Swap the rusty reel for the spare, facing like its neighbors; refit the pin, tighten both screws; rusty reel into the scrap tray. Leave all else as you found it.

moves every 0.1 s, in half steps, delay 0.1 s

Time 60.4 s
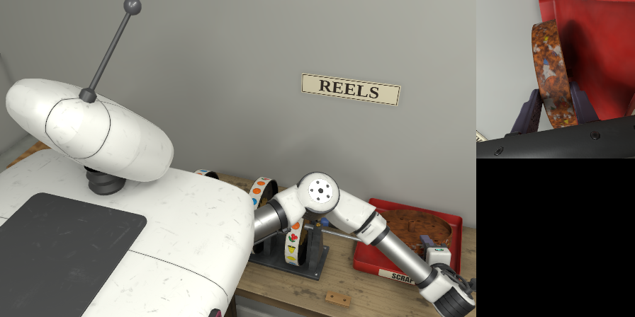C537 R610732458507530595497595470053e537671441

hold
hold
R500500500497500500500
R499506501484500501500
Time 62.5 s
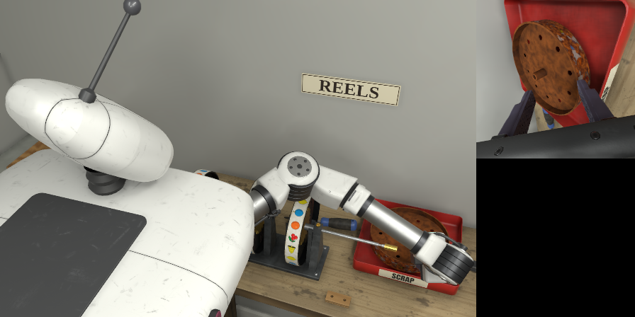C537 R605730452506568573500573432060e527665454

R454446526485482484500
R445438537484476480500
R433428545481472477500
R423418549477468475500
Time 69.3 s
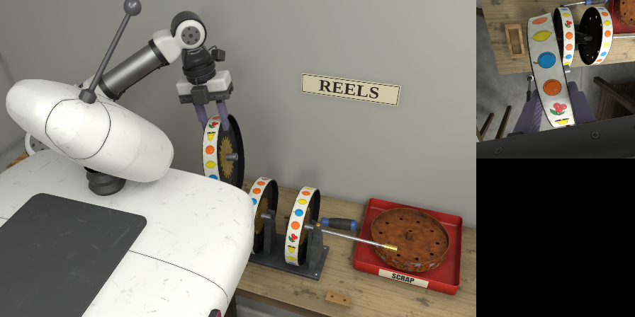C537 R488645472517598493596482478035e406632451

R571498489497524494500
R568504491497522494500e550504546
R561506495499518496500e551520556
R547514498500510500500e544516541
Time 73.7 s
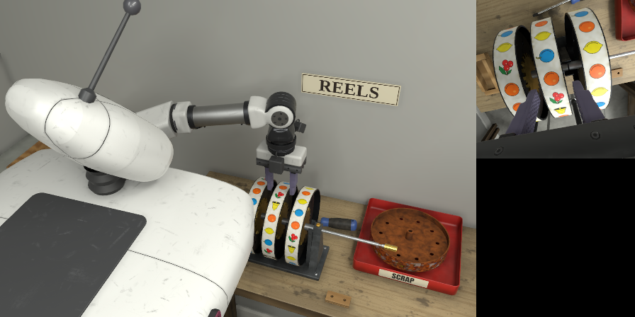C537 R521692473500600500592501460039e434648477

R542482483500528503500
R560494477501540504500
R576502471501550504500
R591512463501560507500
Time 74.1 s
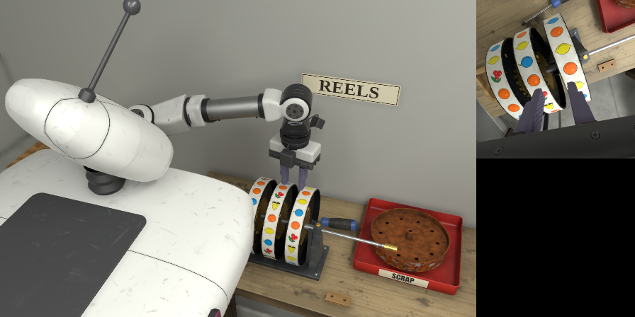C537 R532689469498600501580503439033e448647480

R602524457500570508500
R608540455498572507500
R608552455498572507500
R607558453497572506500
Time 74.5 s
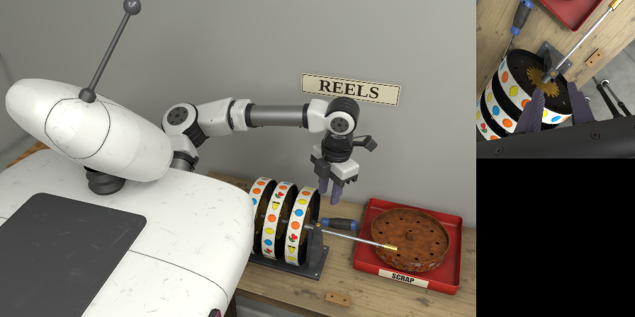C537 R554695460492600503539506408033e476651480

R605560455495570507500e620546479
R598560459495566507500e609548473
R588556463495560507500e595536467
R571550470496550504500e572512466
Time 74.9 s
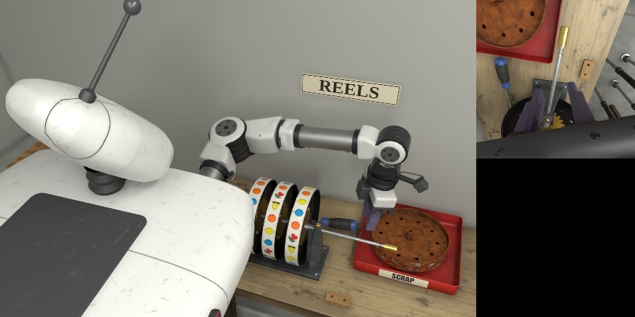C537 R575708450488599504489503401033e500660474

R555546477497538503500e552504471
R534550487499526501500e532516484
R517556495499516501500e516526496
R506552500
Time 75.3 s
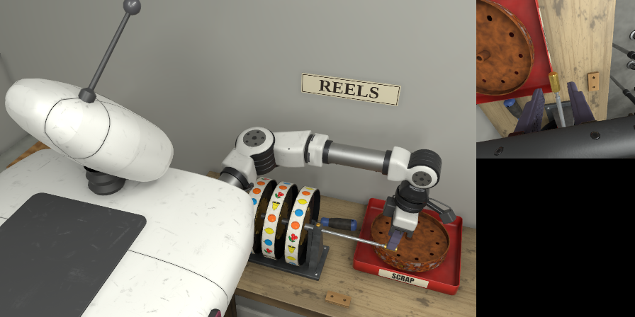C537 R585718446486599505464500407033e508663470

R499542501499502499466
R496522501
hold
R500500500
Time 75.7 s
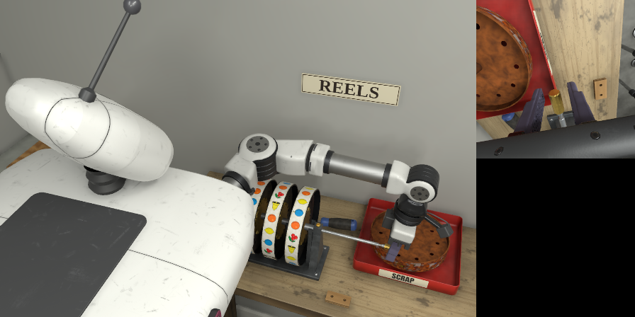C537 R585726446487599505462500408024e508666471

hold
hold
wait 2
R488500505
R477500510
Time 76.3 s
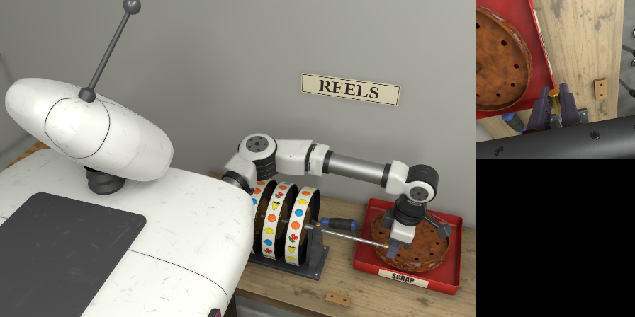C537 R585726446487599505462500408013e507666472

R464500517
R455500519
R447500522
R441500524
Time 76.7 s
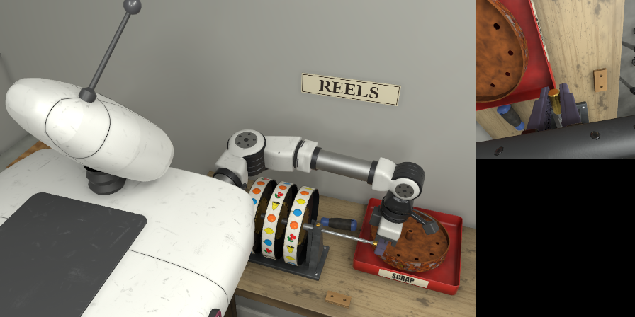C537 R576725450488599505462500408013e499665476

R438500527
R435500527
R435500527501500501500
R435500527
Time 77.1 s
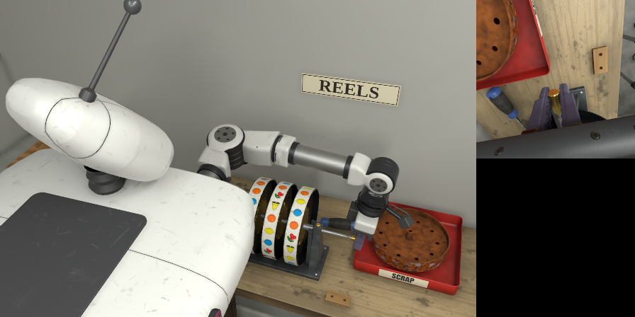C537 R562725456488599505462500408013e486664481

R439500526
R445500523
R451500521
R458500517
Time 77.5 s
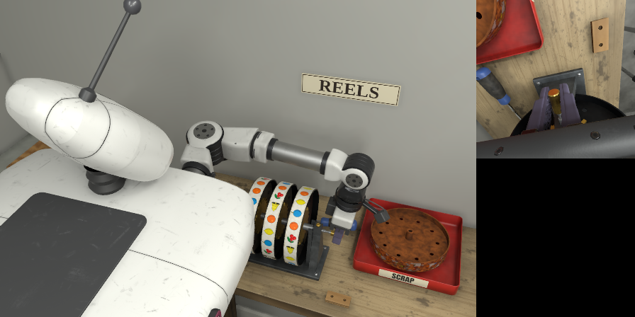C537 R553725460488599505462500408013e474663484

R464500514
R468500513
hold
R480500508501500504500
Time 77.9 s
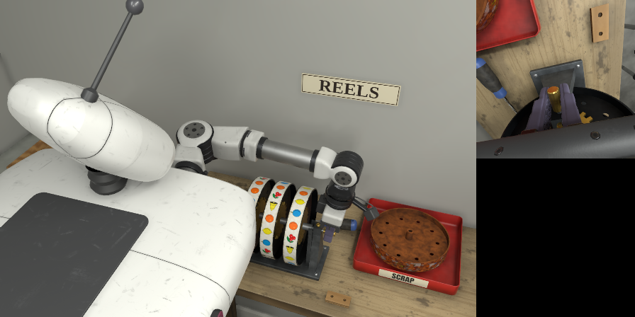C537 R549725461489599505462500407013e470663485

hold
hold
R490500504501500504523
R494500503
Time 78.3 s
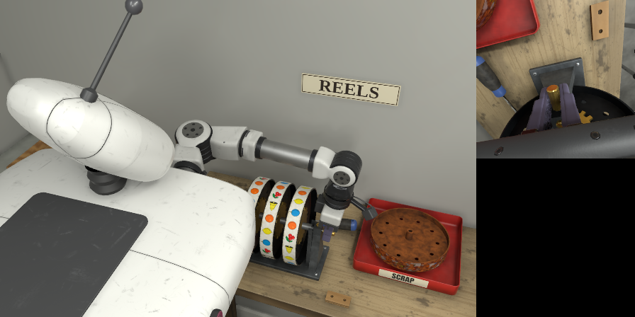C537 R549725461488599505462500408013e470663485

hold
R494496503
R503474500500498500500
R509452498500490500508
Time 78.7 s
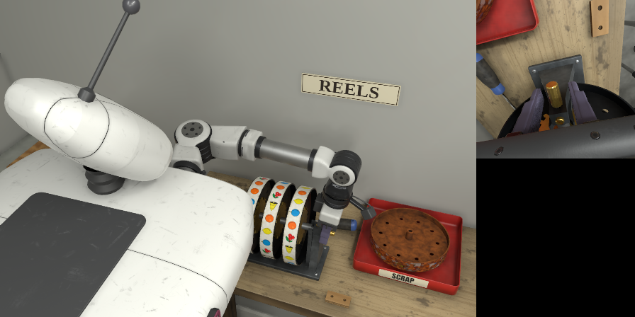C537 R548723462487599505463500407036e470662485

R511446498503460500500
R513452499504424499500
R514468503507400499500
R514484506508388500500
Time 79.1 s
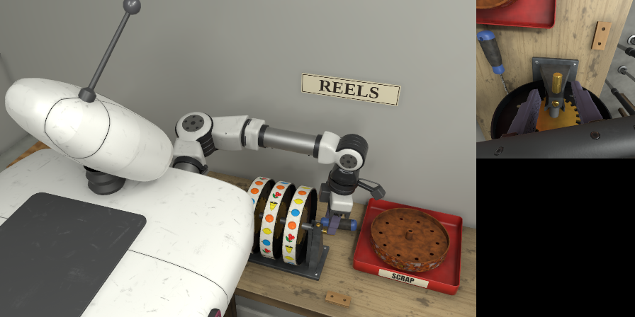C537 R551713462486599502511504401044e472654482

R515496513510384502500
R516502526510384502500
R520510539510384505500
R522518550510384507500
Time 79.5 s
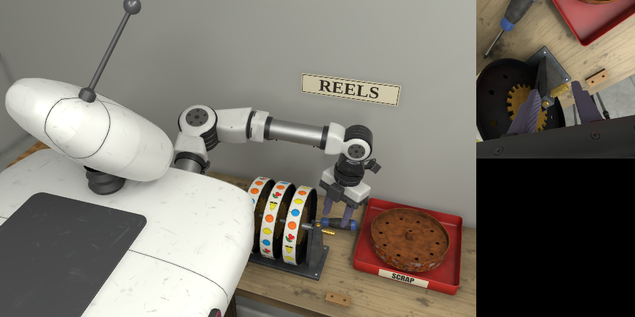C537 R555714468484599495588512454044e475649480

R523526560510384507500e521504497
R523530569512384508500e523510498
R518534573514386509500
R514536574515386511500
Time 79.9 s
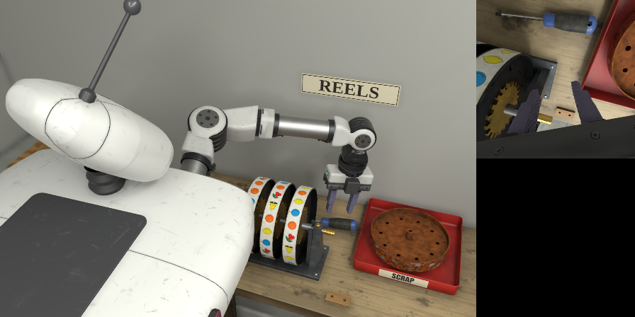C537 R559720481483598490594519527044e480651479

R510538573517386509500
R508538571515392508500
R506534563512408508500
R504526548511428506500
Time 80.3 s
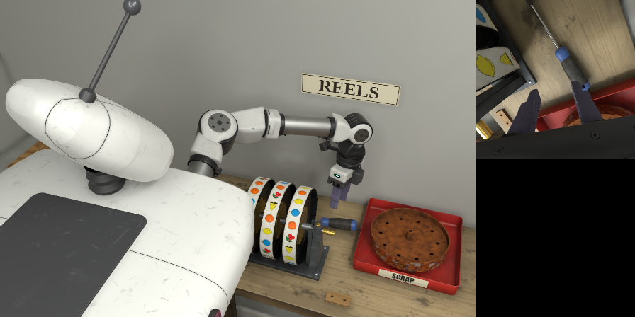C537 R561728496485598488546518587044e485654479

R503514527508460503500
hold
R500500500500498500500
hold
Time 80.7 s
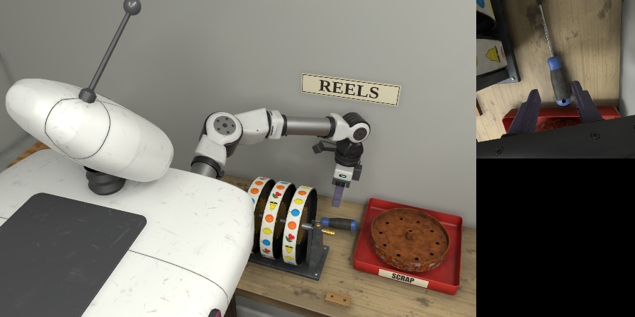C537 R561730499485598488528515595044e486654479

R501504499
R516520494
R530540489501498499500
R535558484501496499500
R527566486501496499500
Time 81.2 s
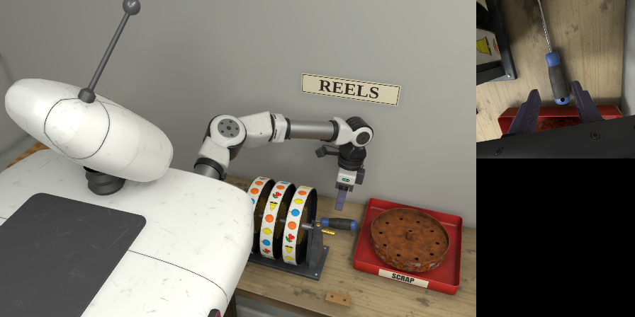C537 R565736498486598489528515595044e491659478

R515564486
R506558489
R500544492
R499532496
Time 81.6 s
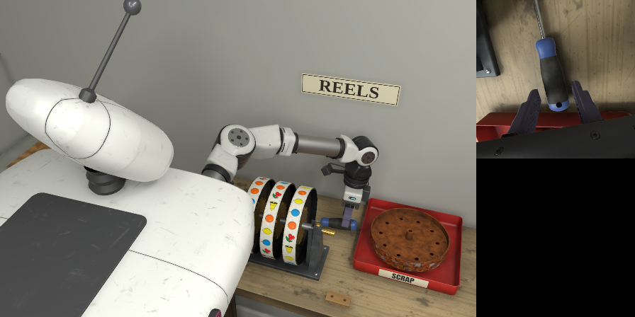C537 R568749495486598489526515595044e493665479

R499518499
hold
R500500500500500500460
R499500501500500500460
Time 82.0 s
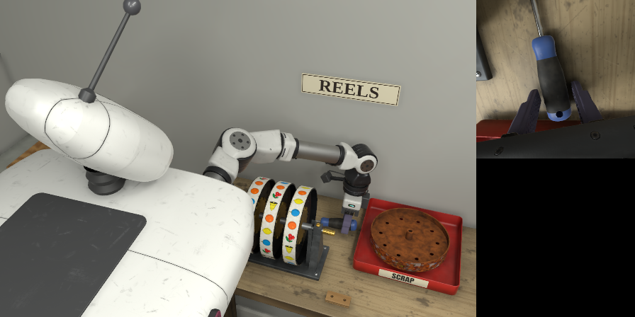C537 R568752495487598489526514595044e493666479

R500500500500500500460
hold
R500500500500500500468
hold
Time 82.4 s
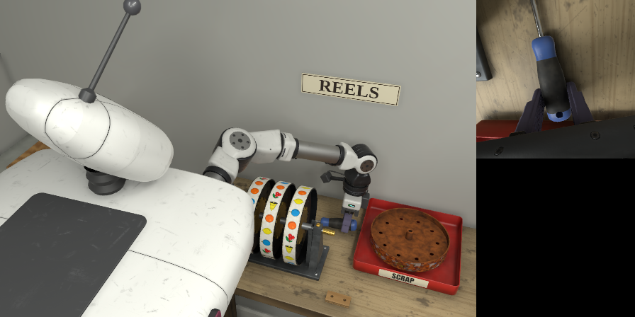C537 R568752495487599489526514595031e493666479

hold
hold
R500500500500500500510
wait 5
R501488501
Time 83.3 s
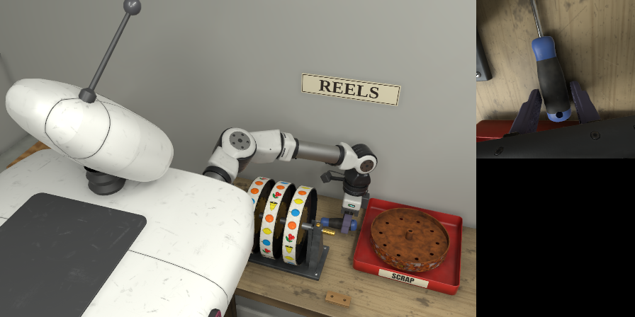C537 R568752495487599489526514595041e493666479

R504466502
R504450499500506500500
R502448490500516497500
R497450476497534494460
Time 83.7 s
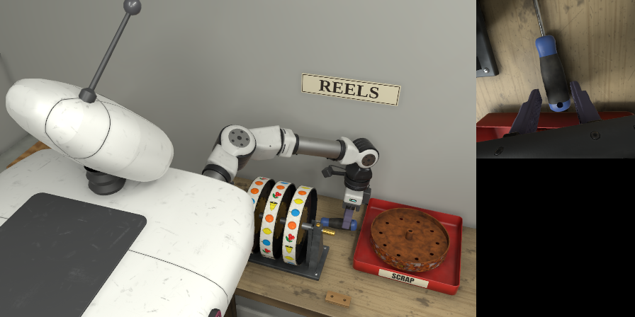C537 R569744495487599490530514595041e492661478

R490454457496556490460
R483452440496576487460
R478444425498592486500
R477440416498604486468e447484511
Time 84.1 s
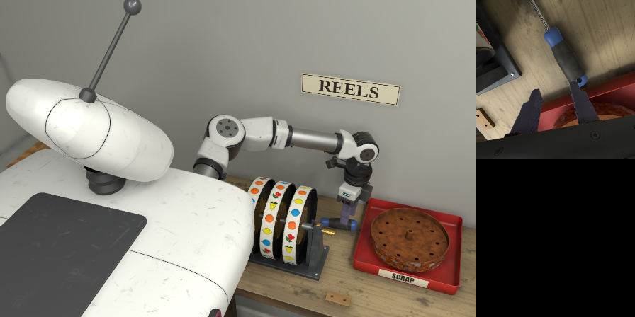C537 R566734484491599493570512571025e483653479

R477438413499608487500e450500514
R478442420500602489500
R479450430500590492500
R481462441500574494500e480504505
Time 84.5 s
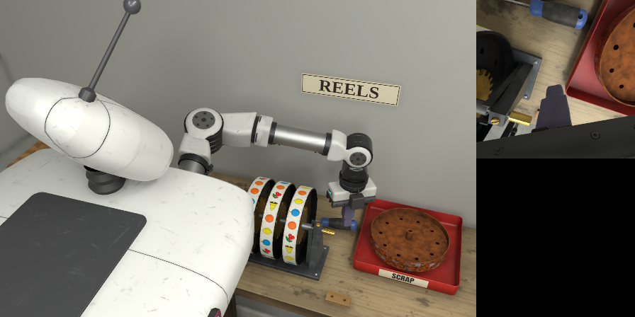C537 R561721466497600498600503502000e474651481

R486478456502558496500e488528511
R490500471500538497500e495530510
R491524484501522499500e494524508
R493538493
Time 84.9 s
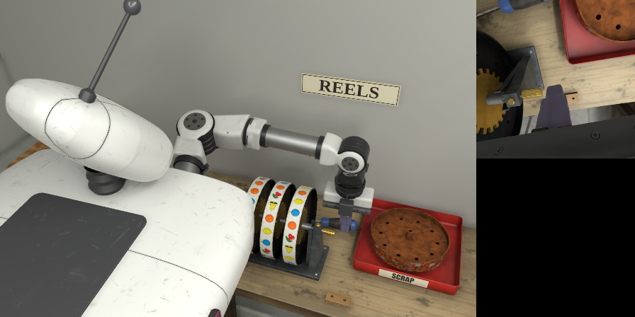C537 R558718458500600500594500465000e472656483

R496542498500502500500
R494534503
R488516505
R486504505
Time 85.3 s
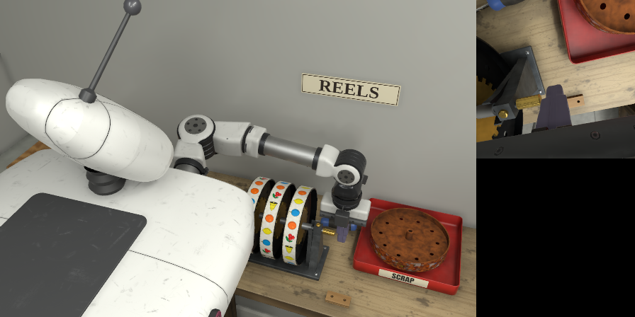C537 R557725458500600500593500462000e471659484

R487500507
R487500507
R487500507
R483500508
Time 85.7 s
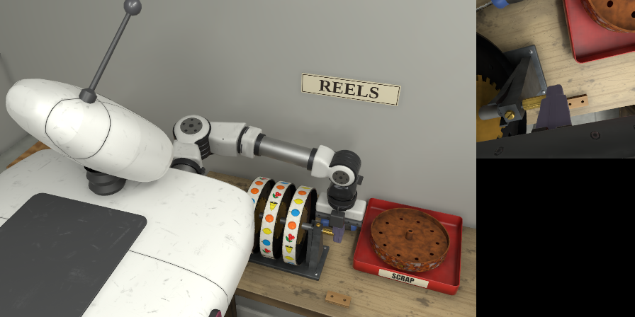C537 R555725458501600500592499462000e468659484

R481500509
R483500508
R481500509
R478500509
